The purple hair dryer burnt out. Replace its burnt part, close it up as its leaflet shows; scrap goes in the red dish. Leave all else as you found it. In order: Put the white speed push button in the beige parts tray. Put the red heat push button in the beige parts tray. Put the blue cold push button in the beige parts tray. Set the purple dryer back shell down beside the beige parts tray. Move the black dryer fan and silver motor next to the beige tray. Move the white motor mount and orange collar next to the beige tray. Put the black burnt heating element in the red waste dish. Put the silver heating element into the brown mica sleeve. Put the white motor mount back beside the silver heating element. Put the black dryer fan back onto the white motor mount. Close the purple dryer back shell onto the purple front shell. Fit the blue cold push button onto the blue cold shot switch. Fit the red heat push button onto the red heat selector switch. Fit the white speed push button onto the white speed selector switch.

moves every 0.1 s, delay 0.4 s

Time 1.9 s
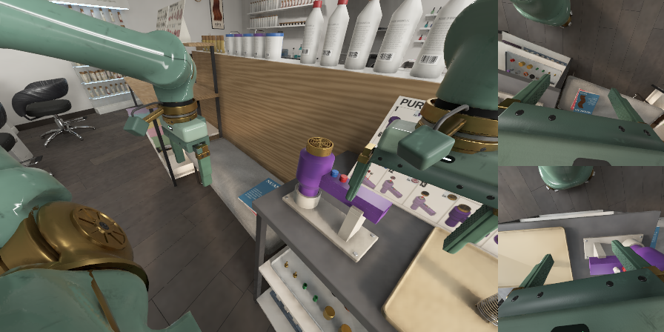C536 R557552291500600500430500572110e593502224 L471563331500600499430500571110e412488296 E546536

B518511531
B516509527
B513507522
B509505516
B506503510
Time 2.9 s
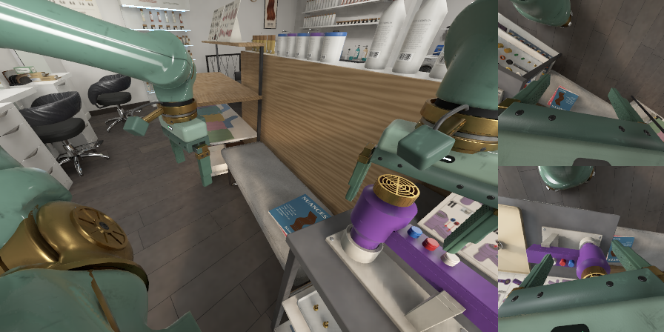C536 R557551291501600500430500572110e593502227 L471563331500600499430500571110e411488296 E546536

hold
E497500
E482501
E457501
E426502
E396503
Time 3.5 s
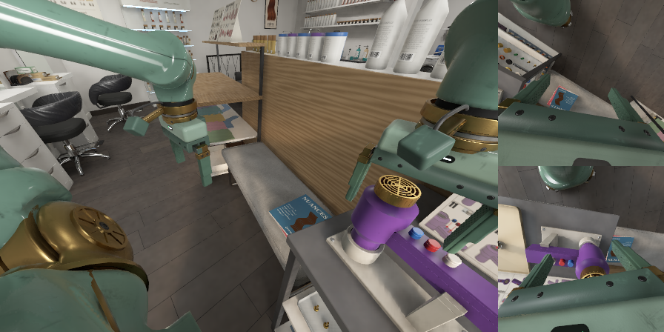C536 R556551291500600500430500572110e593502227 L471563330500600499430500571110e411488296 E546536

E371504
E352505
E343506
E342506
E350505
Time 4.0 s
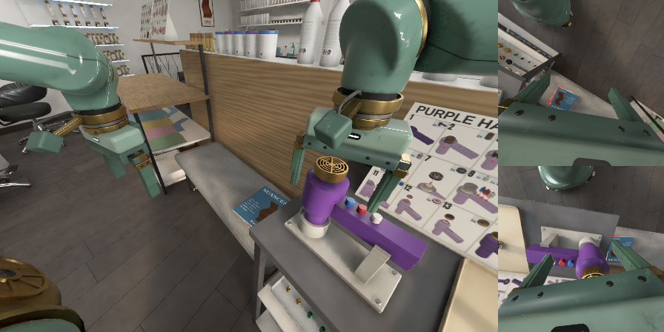C536 R532551304500600501410500544110e587502256 L438562313500600499410500544110e393487261 E527536

E366504
E390503
E420503
E453502
hold
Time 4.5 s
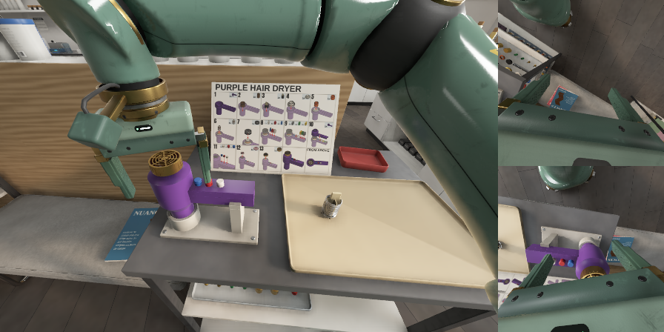C538 R465551299500600501407500463110e538501308 L395562236500600500407500463110e404487166 E479538

hold
hold
hold
hold
hold
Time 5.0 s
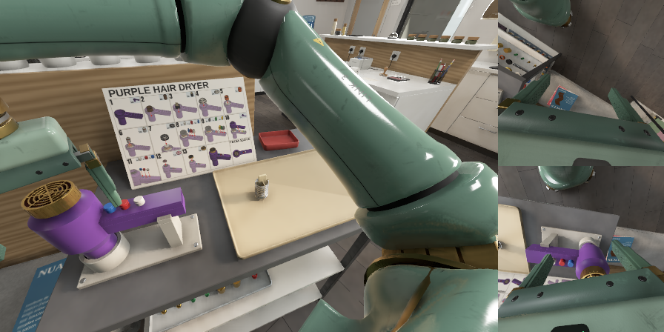C538 R442550281500600500425500433110e508501314 L399561197501600500426500433110e430487135 E458539

hold
L501501502501499500500
L501504507503497498500
L503508514506494496500e486511498
L504511522509490493500e479519496
L506514528511487490500e473525497
L509516534513484487500e470531497
L512517540514480484500e468538497
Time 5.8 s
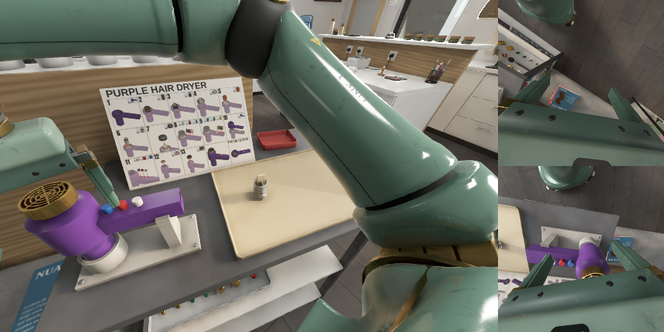C538 R442550281500600500426500433110e507501314 L399563199503600503428504431110e430487135 E458539

L514516544515477480500e467546498
L516513547515475475500e469552499
L518509548514473471500e472558501
L518505547513472467500e477564503
L517501545511472464500e483566503
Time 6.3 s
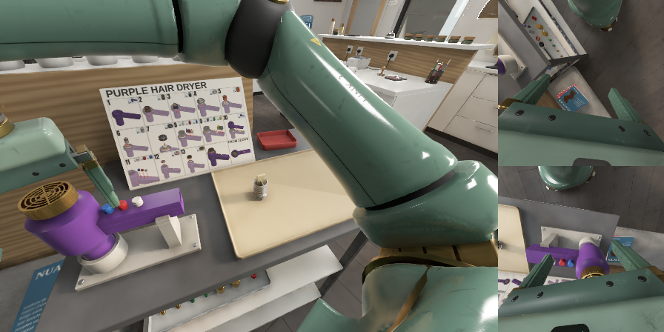C538 R442550281500600501426500433110e507501314 L404571217521594528457535417110e415502134 E458539

L514497542509474462500
L511494539508475461500
L507493534506477461500e502555508
L504492528505481463500e507555507
L501492523505484466500e510549508
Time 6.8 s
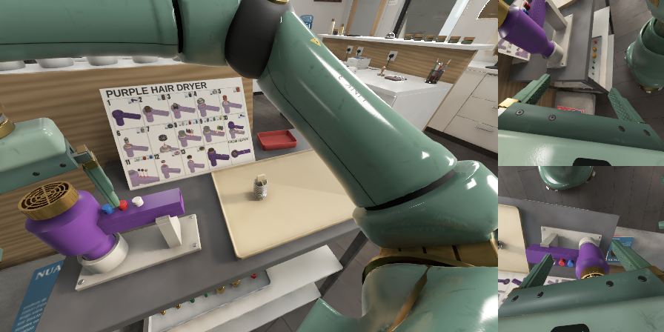C538 R442550281500600501426500433110e507501314 L413575242545563564530557423110e401533135 E458539

L499493518504487469500e511540507
L498495513502490474500e512534505
L498496509502492481500e510524504
L499498505501495488500e507515502
L499498502501498494500
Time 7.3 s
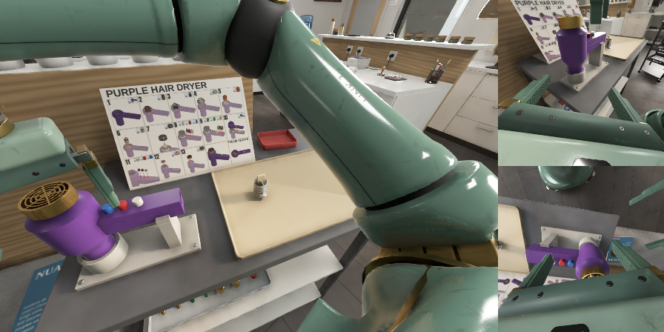C538 R442550281500600500426500433110e507501314 L415571258547522586583522449110e402564140 E458539

hold
hold
L501500500
hold
R501497500500502500497 L503503504
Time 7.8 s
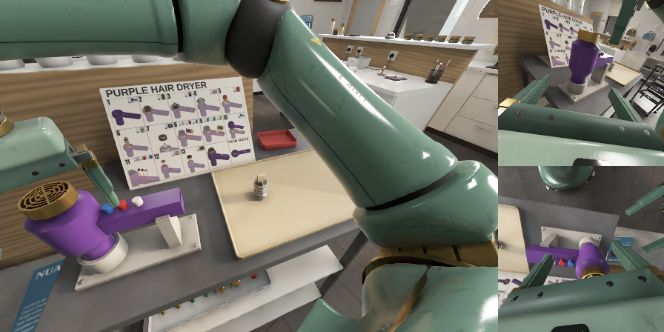C539 R442550281500600500426500433110e507501314 L414569261542508590591500458110e407575142 E458539

R501492500500506500507 L506509511
R501490500500510500493 L509515519
R500490501500513500500 L512521525
R501491502500516500491 L513521524499499501500
R502492502500516500500 L511516519
R502493503500515500494 L507509511500500501500
R503494504500515500500 L502504504
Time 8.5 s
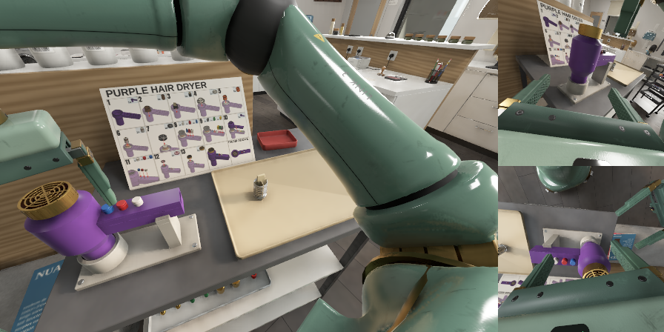C538 R442548281500600501420500440103e508499314 L416573266542508590591500458110e406579146 E458539

R503495505500515500494
R504495505500516500500
R504495506500517500493
R504496507500517500500 L501499500
R504498507500517500493
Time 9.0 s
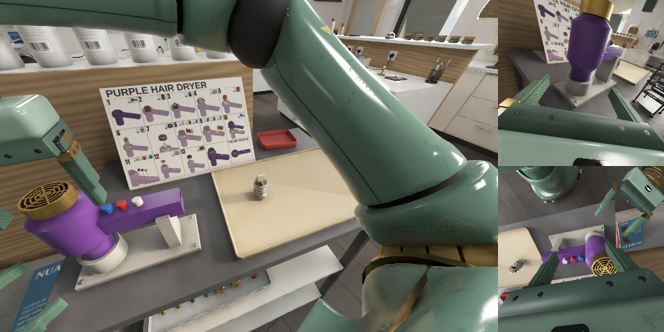C538 R443544282500600500406500466088e509498313 L420581275542509590591501458110e406585154 E458539

R505499507500518500500
R505499508500518500493
R505499508500518500500
R505500508501518500493
R505501508501518500500
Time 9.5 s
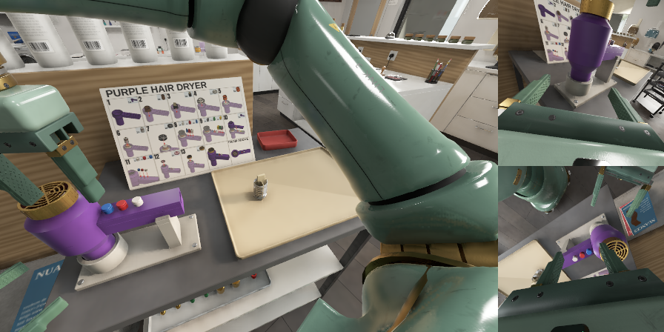C538 R445542286500600500400500497068e511497315 L420581275542509591591501458110e406585154 E458539

R505501508500518500492
R504501508500518500500
R504502508500518499493
R505502507500518499500
R505502507500518500493
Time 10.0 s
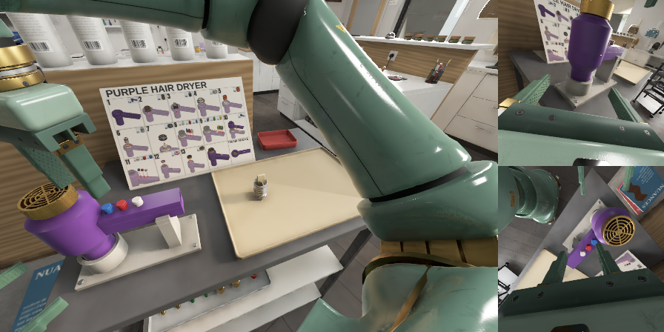C538 R447542291500600501405499531054e515497318 L420581275542509590591501458110e406585154 E458539

R505503507500518500500
R504503507500518500500
R504503507500518500500
R504503507500518500500
R504504507500518500500
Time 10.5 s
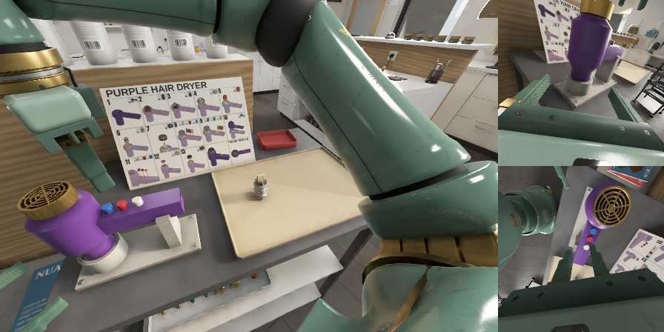C538 R450543295500600500422500562032e517499320 L420581275542509591591501458110e406585154 E458539

R504504506500518500503
R504504506500518500500
R504508506500513500495
R504514507501506500500
R504513506
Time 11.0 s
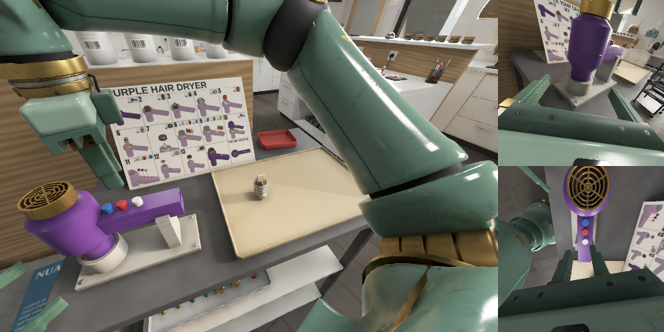C539 R451545299500600500448500585032e520501323 L420581275542509591591501458110e406585154 E458539

R502506502500500500500
R501501500
hold
hold
hold
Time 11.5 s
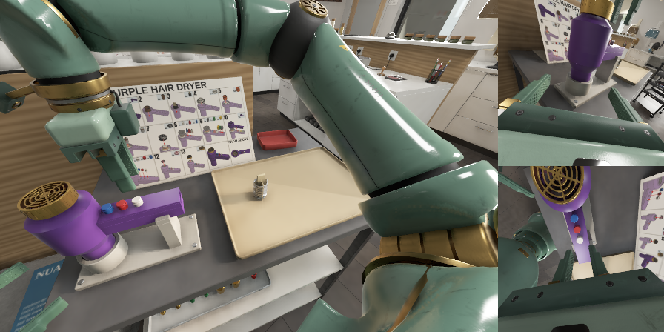C539 R453551303500600500465500594030e522504326 L420581275542509590591501458110e406585154 E458539

hold
hold
hold
R501499499
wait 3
L506501511500500500488
L512503522500500500476
R500500500 L515504529
L515504530
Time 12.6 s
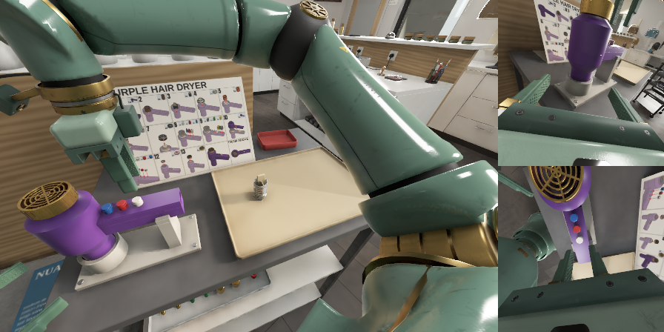C538 R454551303500600500465500594030e522504327 L420581275542509591591501458110e406585154 E458539

L514503527
L512502523
L510502520
L508502517
L505500510
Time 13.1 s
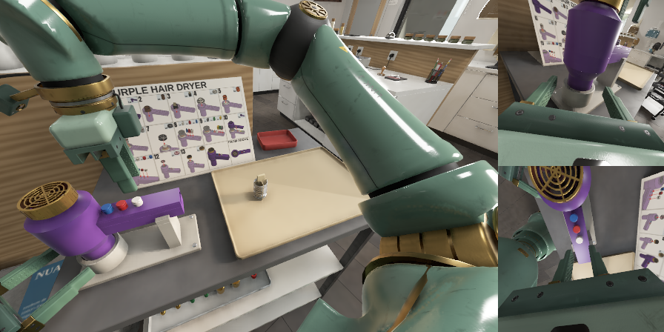C539 R453551303500600500465500594030e522504327 L426583286542509590591501458086e404589165 E458539

hold
hold
L500500499500500499460
L500500500500500499460
L501500500500500500465
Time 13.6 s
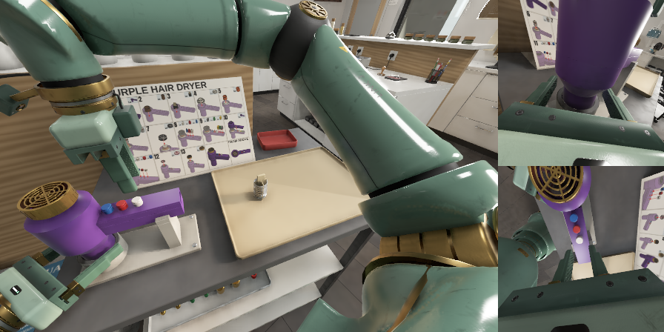C539 R453551303500600500465500594030e522504326 L431584297542509590591500458086e404591176 E458539

hold
hold
L501500499
L501501499
hold
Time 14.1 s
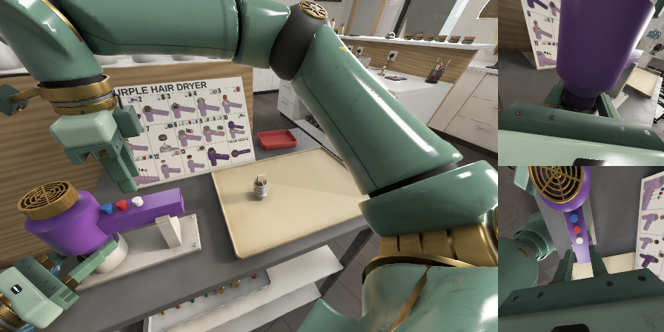C539 R453551303500600500465500594030e522504327 L431584297542508591591500458053e404591176 E458539

hold
R499508498
R498517497
R497521497
R497521498
R499517499500499500500
R500512499
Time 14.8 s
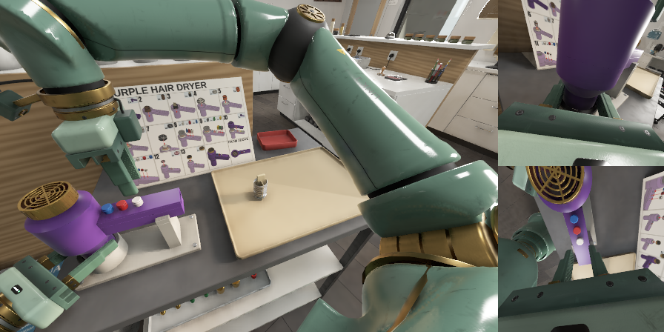C538 R453554302500600500465500594030e522505327 L431584297541508591591500459053e404591176 E458539

R500506499
hold
hold
R501499500500500500478
hold
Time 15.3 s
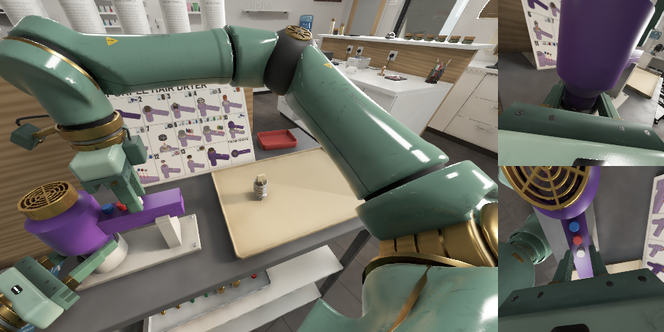C539 R452563302500600500464500593030e520510329 L431584297541508591591500459053e404591176 E458539

hold
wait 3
R500495500
R500489500
R500485499
R500486499
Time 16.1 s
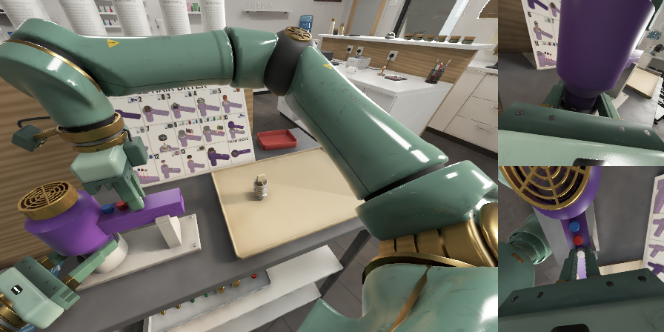C538 R452563302500600500464500593015e520511329 L431584297541508591591500459053e405591176 E458539

R500491500
hold
hold
hold
R511497508
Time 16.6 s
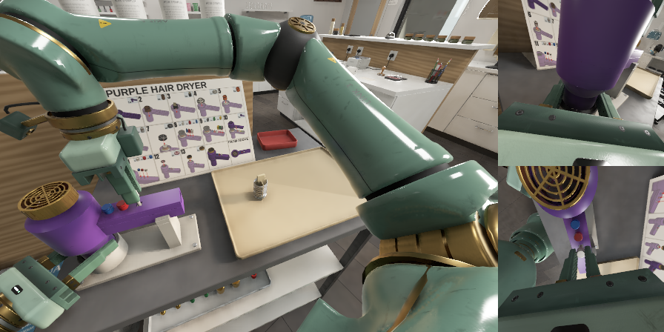C538 R452558302500600500464500593015e520508328 L431584297541508591591500459053e405591176 E458539

R522496517
R532501525e535505516
R538508529e542510518
R541514531
R540518531
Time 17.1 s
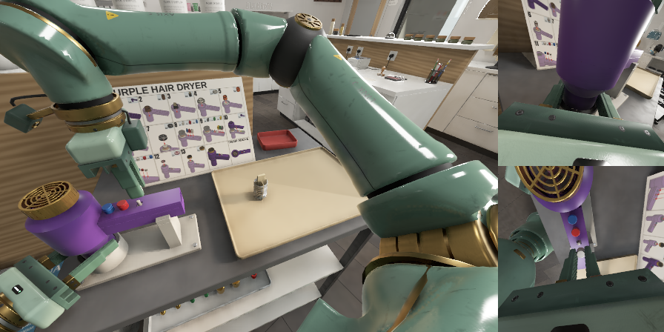C538 R455556304500600500464500593015e522507328 L431584297541508591591500459053e405591176 E458539

R539523530
R537526529
R535530526
R531535523500500500500
R526541519
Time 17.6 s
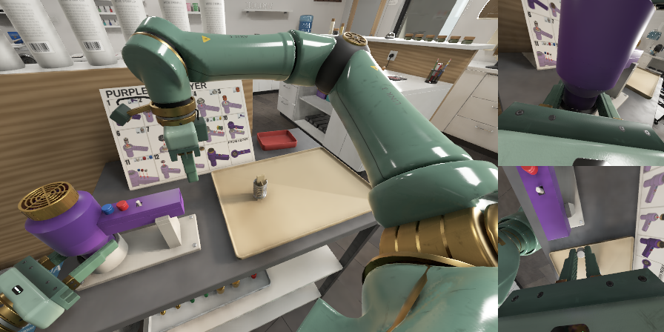C539 R475563321500600500464500593015e544513337 L431584297541508591591500459053e405592176 E458539

R520544515
R512542509
R506536504
R502526501
R500516499
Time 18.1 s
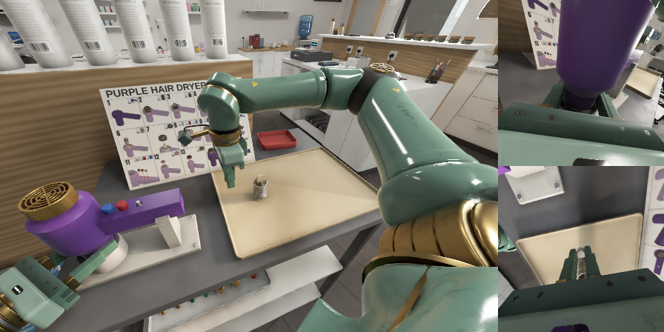C539 R492583335500600499464501593015e564524340 L431584297541508591591500459053e405592176 E458539

R500507499
hold
hold
R501501500500500500515
hold
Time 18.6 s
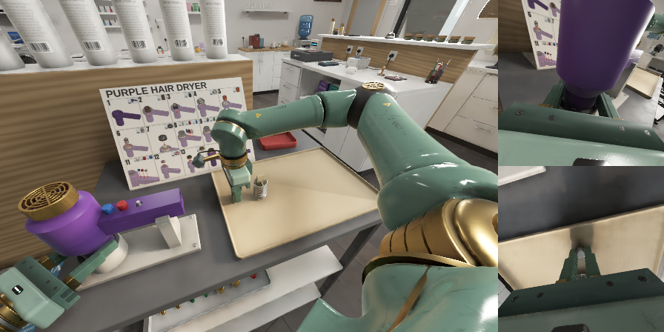C538 R494598337500600500464500593015e566532341 L431584297541508591591500459053e405592176 E458539

hold
R500499499
R499492499
R498480499
R495468496
R490459492
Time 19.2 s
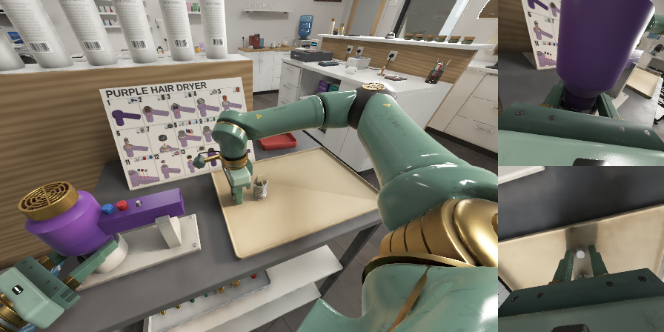C539 R494599337500600500464500593030e566533341 L431584297541508591591500459053e405591176 E458539

R483456488
R477458483
R473462479
R469466477
R467471475
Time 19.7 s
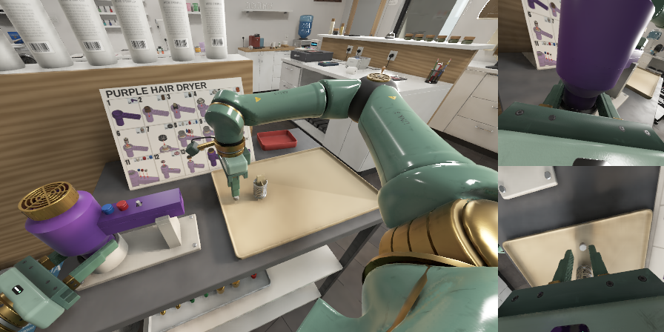C539 R492586335500600500464500593030e565527340 L431584297541508591591500459053e405592176 E458539

R465475474
R463478473
R462481471
R461485470
R460490470
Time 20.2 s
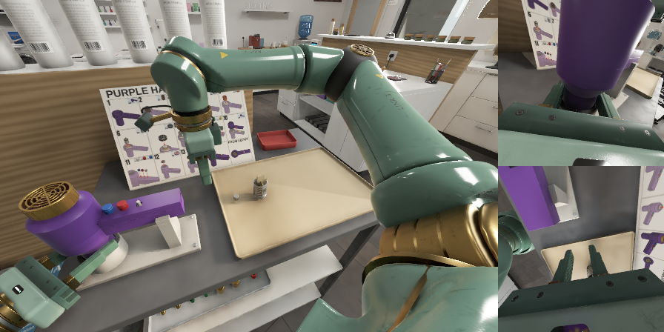C538 R476566323500600500464500593030e548516338 L431584297541508591591500459053e405592176 E458539

R463498473
R470507477
R480514485
R491517494
R498513499
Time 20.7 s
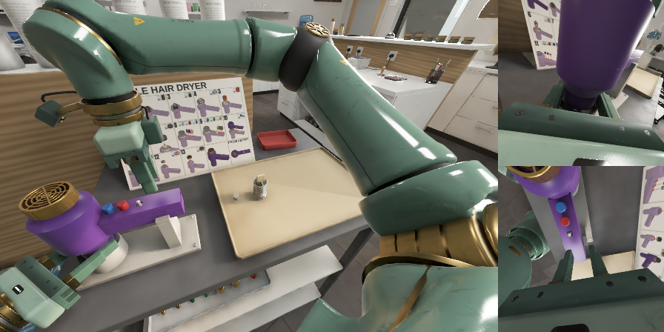C538 R455557307501600500464500593030e524509330 L431584297541508591591500459053e405592176 E458539

R501506500
R501501500
hold
R500500500500500500478
hold
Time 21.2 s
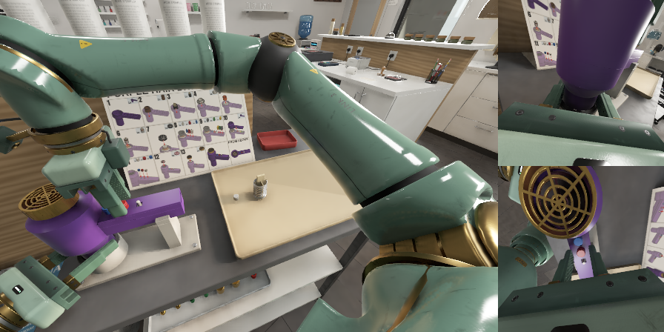C539 R446563299500600500464500593030e514513326 L431584297541508591591500459053e405592176 E458539

hold
hold
hold
hold
R501494500
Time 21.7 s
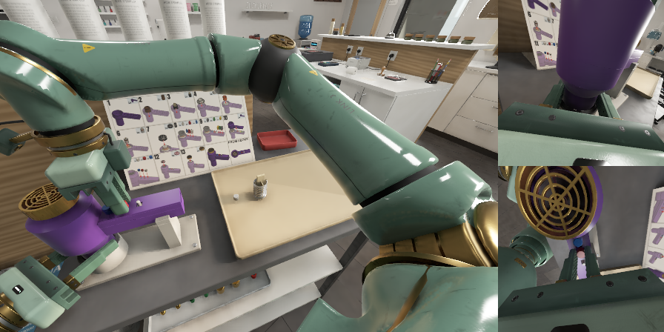C539 R446563300500600500464500593015e514513327 L431584297541508591591500459053e405592176 E458539

R501489500
R500485500 L500502499
R500486499
R500491499
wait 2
R500500500
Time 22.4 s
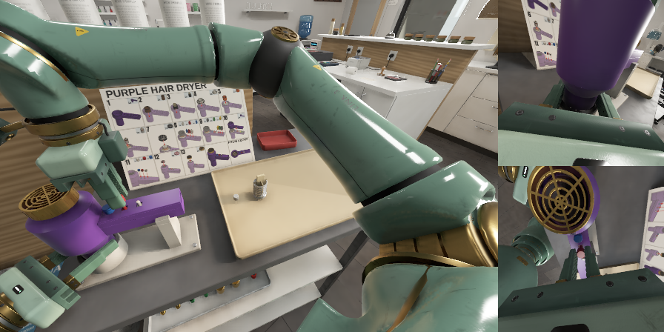C538 R446559300500600500464500593015e514511326 L431584297541508591591500459053e405592176 E458539

hold
R506498502
R515494507
R527494513
R539499517
R545505520
R545509521
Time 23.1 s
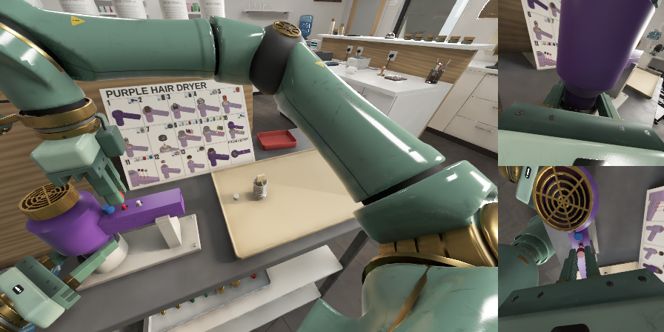C538 R447557300500600500464500593015e515509326 L431584297541508591591500459053e405592176 E458539

R544513520
R544517519
R543521519
R541525519
R537529516
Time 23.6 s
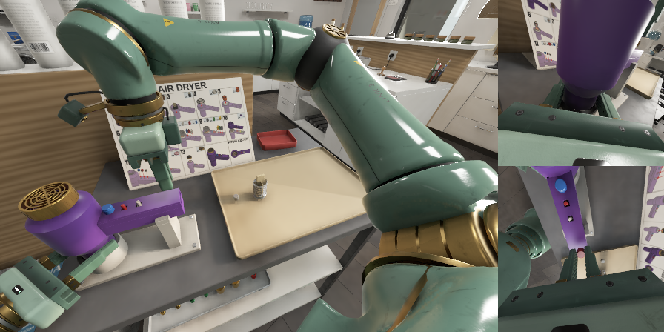C539 R467558310499600500464500593015e536511335 L431584297541508591591500459053e405592176 E458539

R533534514
R527540511
R519545508
R511543504
R505537501
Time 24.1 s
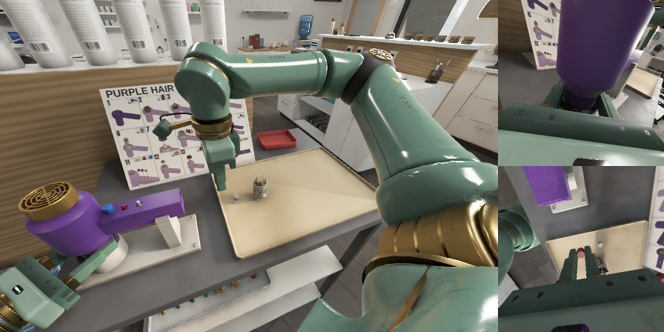C539 R489571321499600500464500593015e560520339 L431584297541508591591500459053e405592176 E458539

R501528500e498508501
R500518499e499505501
R500509500e501505501
R500503500e500502500 Le501502500
hold
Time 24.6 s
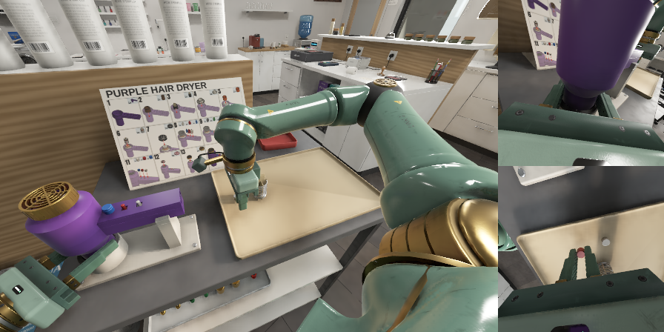C539 R498595325500600500464500593015e569532340 L431584297541508591591500459053e405592176 E458539

hold
R500501500
R500501500500500500515
hold
hold
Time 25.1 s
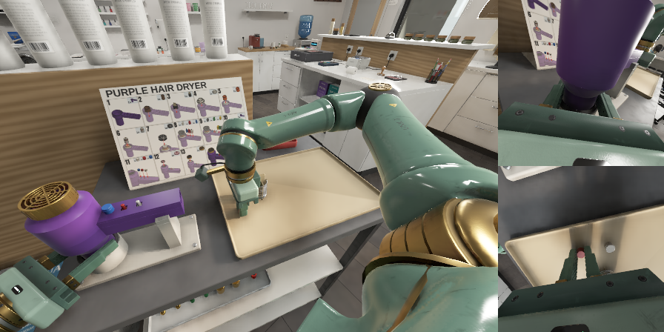C538 R498598325500600500464500593015e569532340 L431584297541508591591500459053e405592176 E458539

hold
R499492499
R498479499
R494467498
R488458494
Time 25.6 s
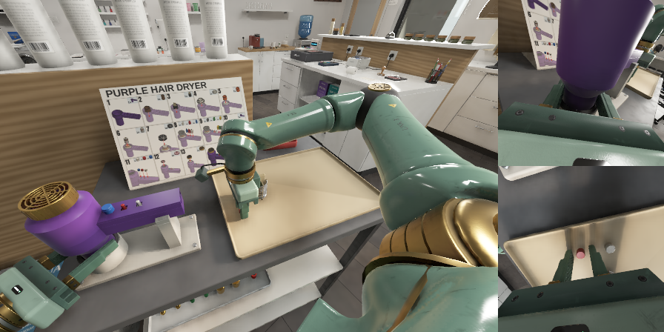C539 R498599325500600500464500593030e569533340 L431584297541508591591500459053e405592176 E458539

R480455491
R473457488
R467461485
R463466484
R460471482
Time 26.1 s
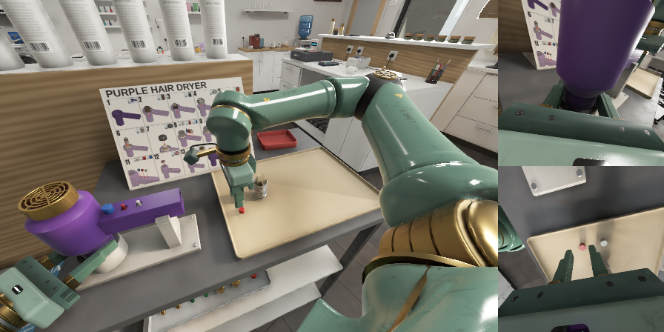C538 R493580322500600500464500593030e564524340 L431584297541508591591500459053e405592176 E458539

R458475481
R456479480
R455482480
R454486479
R453491479
